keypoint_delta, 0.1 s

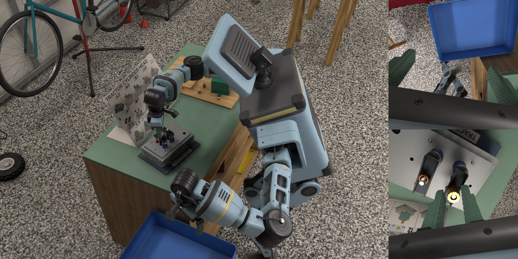R -202 1241 1238, 0 100 0, -3 0 -100, 25. L -62 1142 714, 0 100 0, -66 0 75, 110. Base. Camera 1399, -3 70 71, 100 4 0

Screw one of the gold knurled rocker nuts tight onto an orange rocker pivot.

R500500500485500498513500502 L500500500 B500500500
